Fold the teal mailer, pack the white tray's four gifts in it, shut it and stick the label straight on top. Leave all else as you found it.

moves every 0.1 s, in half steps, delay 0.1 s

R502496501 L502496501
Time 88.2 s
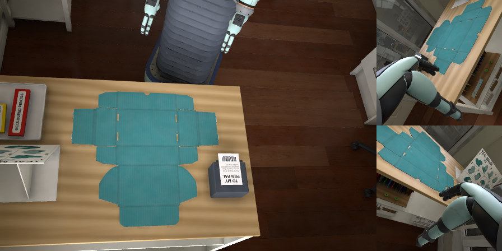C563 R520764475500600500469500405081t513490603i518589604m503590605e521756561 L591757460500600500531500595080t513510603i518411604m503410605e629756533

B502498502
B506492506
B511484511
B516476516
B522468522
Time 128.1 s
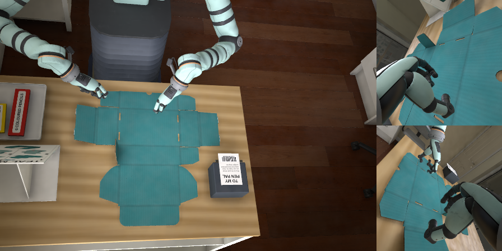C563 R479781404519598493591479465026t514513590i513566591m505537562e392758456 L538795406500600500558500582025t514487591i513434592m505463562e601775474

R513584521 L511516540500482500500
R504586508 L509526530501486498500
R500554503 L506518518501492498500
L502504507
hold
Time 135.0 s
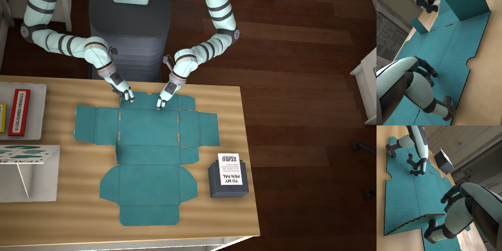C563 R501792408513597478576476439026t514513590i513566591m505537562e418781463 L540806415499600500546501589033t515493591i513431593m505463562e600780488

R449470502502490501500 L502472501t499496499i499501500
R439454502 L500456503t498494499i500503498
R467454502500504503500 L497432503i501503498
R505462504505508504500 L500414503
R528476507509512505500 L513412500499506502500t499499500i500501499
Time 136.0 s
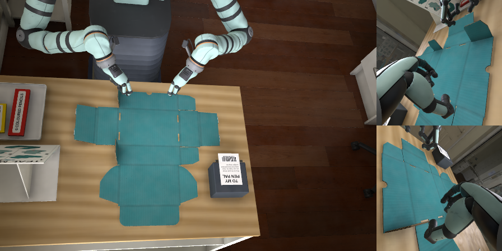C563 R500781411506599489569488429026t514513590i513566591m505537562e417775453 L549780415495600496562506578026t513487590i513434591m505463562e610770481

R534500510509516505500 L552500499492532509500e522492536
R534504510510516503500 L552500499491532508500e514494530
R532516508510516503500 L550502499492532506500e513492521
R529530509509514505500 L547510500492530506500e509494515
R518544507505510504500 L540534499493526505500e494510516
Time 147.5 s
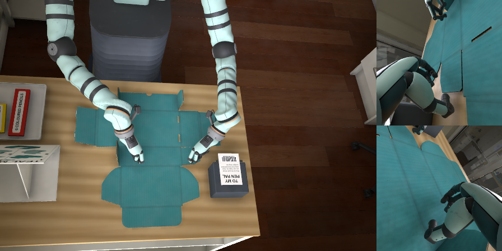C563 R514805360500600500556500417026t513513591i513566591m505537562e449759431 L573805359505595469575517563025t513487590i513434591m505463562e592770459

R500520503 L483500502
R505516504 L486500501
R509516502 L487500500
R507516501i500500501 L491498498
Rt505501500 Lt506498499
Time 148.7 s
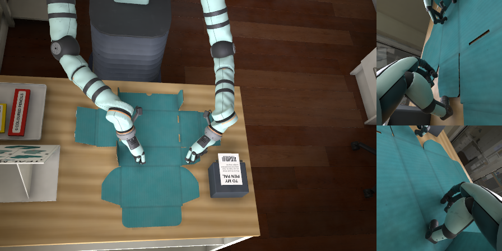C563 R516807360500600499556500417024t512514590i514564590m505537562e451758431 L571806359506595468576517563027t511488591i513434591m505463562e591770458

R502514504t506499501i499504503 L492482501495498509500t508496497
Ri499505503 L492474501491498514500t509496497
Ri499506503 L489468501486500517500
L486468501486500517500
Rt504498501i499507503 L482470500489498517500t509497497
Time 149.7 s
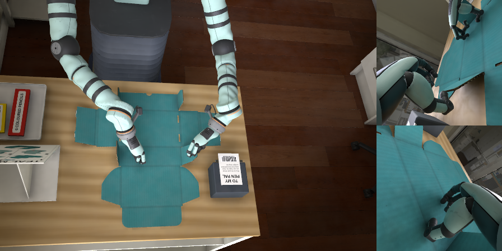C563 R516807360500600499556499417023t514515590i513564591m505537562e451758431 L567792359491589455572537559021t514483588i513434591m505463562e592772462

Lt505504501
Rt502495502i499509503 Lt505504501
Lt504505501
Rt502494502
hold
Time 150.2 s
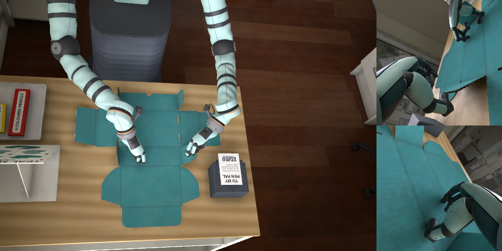C563 R516807360500600499556499417024t514515590i513566591m505537562e451758431 L566792359491589456572537559024t513485589i513434591m505463562e592772462

Ri499508503 Lt505503500
L490504500502498501500t505502500
Rt503494501 L477492497503492503500
L463482495506488502500
Rt503493501 L451486493511484499500t506501500
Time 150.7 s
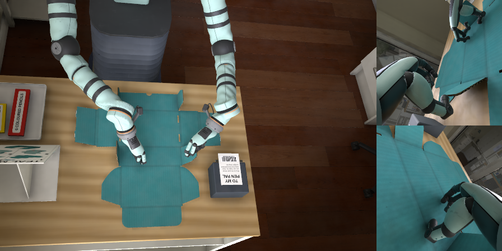C563 R517806360500600499556499417025t513514591i513566592m505537562e451758431 L565791359491590457570536561026t512488590i513434591m505463562e592772461

Ri499507502 L447494492514482499500e462502480
R495518503i499506502 L447508492514482499500e456506482
R493518502t502493500 L448520491514482499500
R492518501502500501500 L457532493513482500500
R490518502i499504502 L464528494509482502500
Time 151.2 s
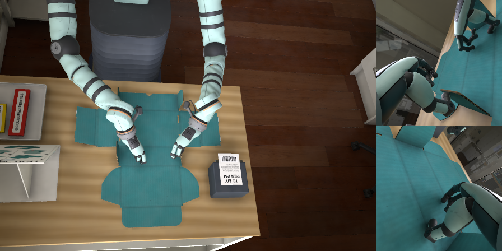C563 R516806360501600499556499417025t514514591i513568592m505537562e451758431 L551790357499595468560527576026t516487590i513434591m505463562e583772456

R490518502 L467528496505484504500
Rt501492500i499503502 L468526497501488506500
L473526498499492504500
L478526498
Rt501492499i498502501 L486520499
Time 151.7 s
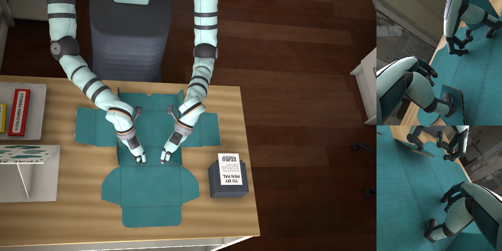C563 R516806360500600499557499418026t515513591i513568592m505537562e451758431 L543798356499596471549526584027t517488590i513434591m505463562e574775456

L493514499t500499500
Ri498501501 L496508499
L500498500
L512476502
Rt502492498i499500501 L524458502500504497500t499500499
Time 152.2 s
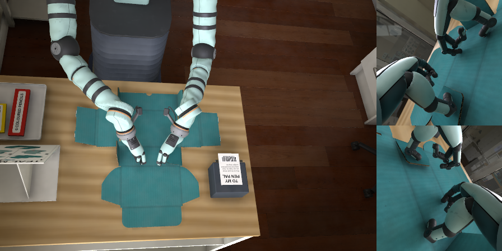C563 R516806360500600499557499418026t515513591i513567592m505537562e451758431 L542801356499596471548526584026t517487590i513434591m505463562e574775457

L542458503499512494500
R492514504 L555464506500518490500t497500500
R491500505i499499501 L562472507500520490500
R491484505 L563478508499522492500
R495476503t501498497 L553478508504520498500t498500500
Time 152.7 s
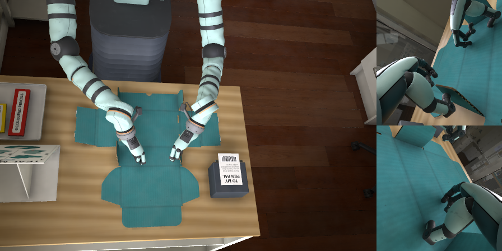C563 R515806360500600500556500417032t516508591i513567592m505537562e450759431 L556792357502596471561522576026t515487590i513434591m505463562e587770456

R497474503t498504499i500499499 L539474509509520508500
R499474504t497505499 L535470508510520513500
R499474504 L532468508510518513500
R501468511500496500500t499502500 L532460521508514509500
R502462523500490500500 L535454536505512504500
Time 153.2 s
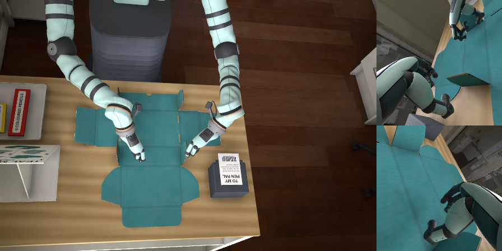C563 R515800360500600500556500417027t514512590i513566592m505537562e448758430 L566786359491597477572522566026t513487590i513434591m505463562e593764453

R506470536500484500500 L545470555504514501500e535496524
R509486546501480498500 L553488567506516502500
R509496549501478498500e481508505 L557498570507518504500
R509498549500478500500 L559500570506518502500
R509500549502478501500 L559504570507518501500
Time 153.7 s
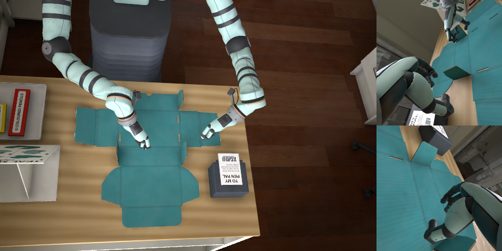C563 R517794370500600499568499427026t514513591i513566592m505537562e443759432 L579779374485597483580522556026t513487590i513434591m505463562e605762462

R507500548503478500500 L555512566509516502500
R507498548501478498500 L540540549506512502500
R507502548500478500500 L524568530504508501500
R508516540500482500500 L509584515
R506526531503486500500 L501582506
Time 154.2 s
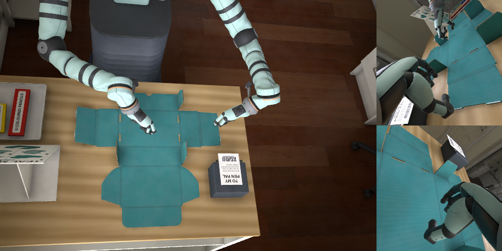C563 R520795383500600499582499443026t514513591i513566592m505537562e439763434 L592788389481598490586521546026t513487590i513434591m505463562e611764472

R503518518503492500500 L497550503
hold
R497498503
hold
hold
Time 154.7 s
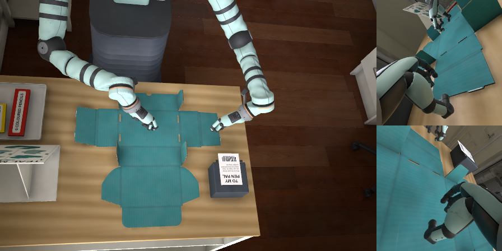C563 R521799387500600500586500449026t514513591i513566592m505537562e439765436 L592800389481598491586521546026t513487590i513434591m505463562e608767472

hold
R499514502 L494512501e485510493
R499530502 L493528499498500499500
R499530502 L492526501
R497524503 L490516502
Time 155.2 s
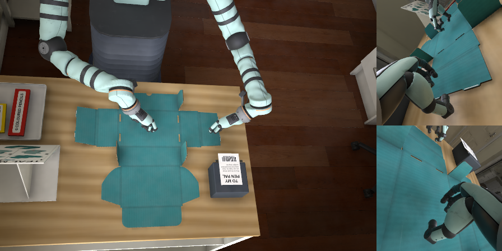C563 R521804387500600500586500448026t514513591i513566592m505537562e439766437 L591804389482598490586521546026t513487590i513434591m505463562e606769472

R497522503 L487508503
R499520502 L484500500
R505516504 L484498500t501500500
R510516503 L488500498t502499500
R509516502t501501500 L491500498
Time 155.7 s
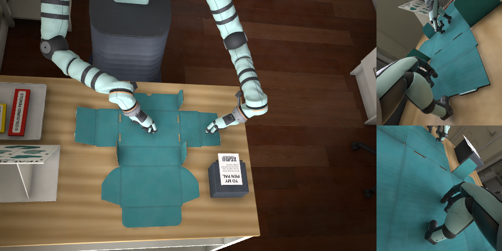C563 R522807387500600500586500448026t512512590i513565591m505537562e440767438 L589806389482598490587520546027t511489591i513434591m505463562e604771472

hold
Rt503501500 Lt504497499
hold
Ri499502501 Lt505496499
Rt503501501i499503502
Rt504501500 L491498498t505496499
Ri499504502 L493494499499498504500t506495499
L493490499498498506500
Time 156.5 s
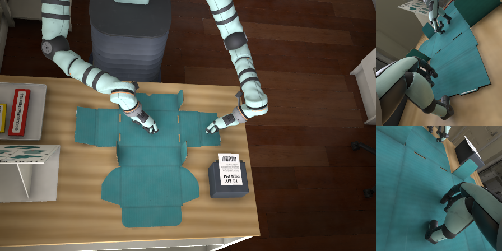C563 R523807387500600500586500448024t512513590i514564590m505537562e441767437 L589806389482598490587520546027t512489591i513434591m505463562e604770472

Rt504500501 L493482499494500511500
Ri499505503 L494474501493500515500t506494498
R500514503500500500500t504499501i499506503 L493470502490498518500
L492468501491498521500t506494497
Ri499507503 L487470500491500521500
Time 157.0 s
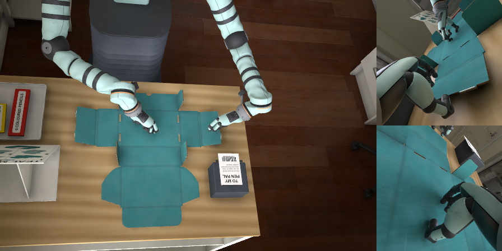C563 R523807387500600500586500449023t513514590i514563590m505537562e441767438 L589799389469593483583535544025t514487590i513434591m505463562e605771474

R500514503500500500500 L484474500490500518500
Rt504498501i499508503 L482476500493498515500
L480478499494498513500t504499500
Ri499509503 L484486500
Lt503501501
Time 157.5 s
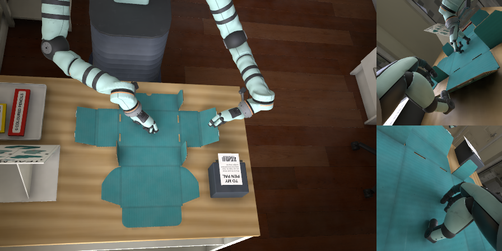C563 R523807387500600499586499449024t513514590i514564591m505537562e441767438 L586793389458588477578547541021t516483589i513434591m505463562e604772475

Rt503497502i498509504 L494500501499500502500t501502501
Lt501503501
Lt500503501
Ri498510503 Lt500502501
hold
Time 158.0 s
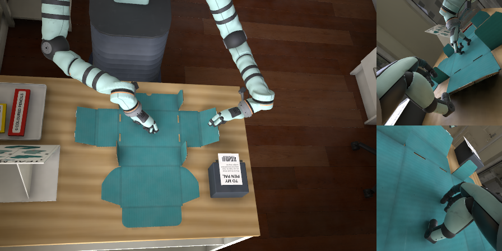C563 R523807387501600499586499449024t513514590i513564591m505537562e441767438 L586792389458588477578548541025t514487590i513434591m505463562e604772475

Lt501501501
Ri498510503 L493500499
Rt504497502 L486494499
L478488498
Rt504496502 L477488497503500497500
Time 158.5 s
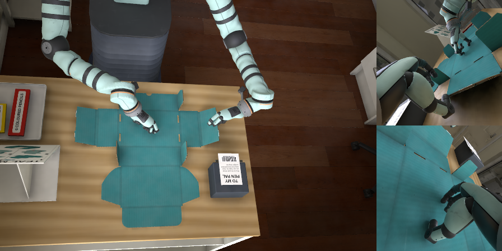C563 R523807387501600499586499449025t513513590i513566591m505537562e441767438 L584791389458588477578548541026t514488591i513434591m505463562e604772475

L478492498504500495500
R496516502 L486496499504500495500
R494516501 L496502499504500493500
R493516502 L516516500508498484500t502500500
R492516501 L531530500513498475500
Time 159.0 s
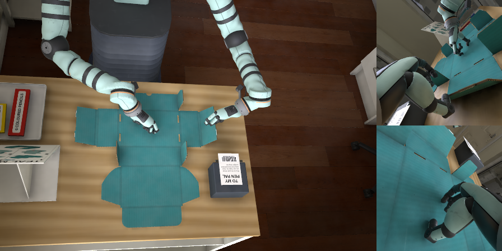C563 R523807387501600499586499449025t513514591i513567591m505537562e441767438 L583790389464591480581541543026t514487590i513434591m505463562e605771474

L540534499514500473500t501500500
Ri498506503 L538532501512500476500t498500500
Rt502494501 L520536501
Ri498505503 L502536501503500497500
Rt502494501i498504503 L494532501501500498500
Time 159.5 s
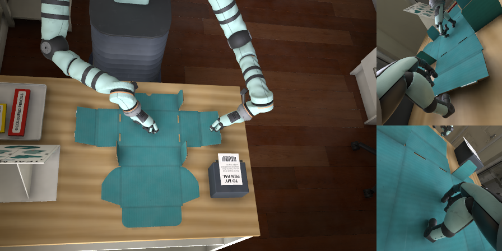C563 R523806387501600499586499449026t514514591i513568592m505537562e441767438 L591801389481598490586522546026t514487591i513434591m505463562e608768472

L491524498
Ri499504503 L483514499
Rt501494501 L476502498
Ri499503503 L473494498e486510499
Rt501494500i499503502 L476488498
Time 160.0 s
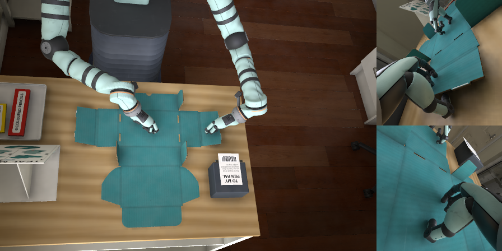C563 R523806387501600499586499449026t514513591i513567592m505537562e441767438 L587805389482598490586521546026t513487591i513434591m505463562e604771472

L483478499500494500500
Ri499502502 L487466497500490500500
L485452496500488500500
L481440495500484500500
Ri499501502 L471430494500480500500t500499500
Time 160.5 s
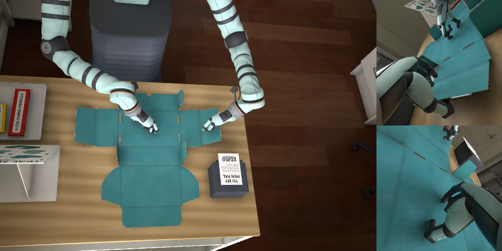C563 R523806387501600499586499449026t514513591i513567592m505537562e441767438 L583797388483598488582520553026t513488591i513434591m505463562e605771474

L461426494500480500500
Rt501494499i499501501 L447428492500480503500
L432432491499480502500e491498480
Rt502495499 L422442491500478500500e480502473
Ri499500501 L417456491500478500500t500499499e474502471
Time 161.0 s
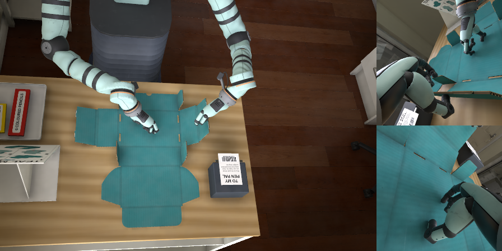C563 R523806387501600499586499449027t514513591i513567592m505537562e441767438 L569778386486598485570521568026t513488591i513434591m505463562e606769472

Rt503495499 L415470493500482500500e469506472
L420482494500486500500e463508472
L434494495502492501500
L453500497t501499500
Ri499499502 L474500500
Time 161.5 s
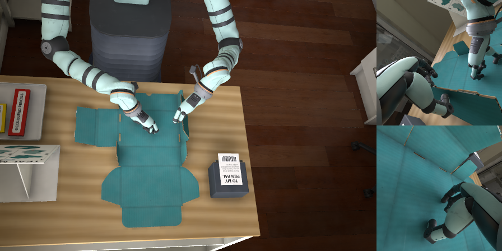C563 R523806387501600499586499449027t515513590i513567591m505537562e441767438 L550773384488598484560520577025t513487590i513434591m505463562e598770465

L500498500
L534498502t501500500
Rt503496498 L567498503
L586502506e536494532
R492508504i499498501 L595506508e535496534
